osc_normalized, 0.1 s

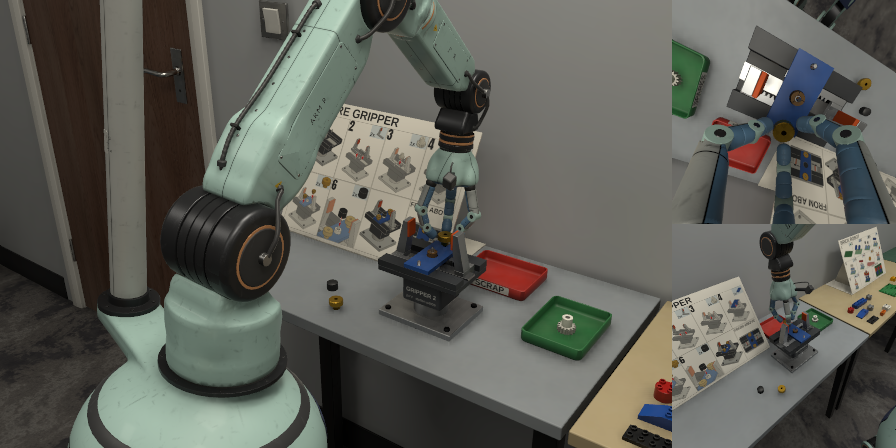R 464 150 932, -15 -5 -99, -25 97 -1, 32, tips 0 -23 146, 21 13 147, -21 12 147. Base. Camera -366 -781 1562, 48 75 -44, 83 -55 -3

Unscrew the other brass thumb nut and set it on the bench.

[0.000, 0.000, 0.000, -0.057, -0.019, -0.344, 0.54, 0.000, 0.000, 0.000, 0.000, 0.000, 0.000, 0.000, 0.000, 0.000, 0.000, 0.000, 0.000]
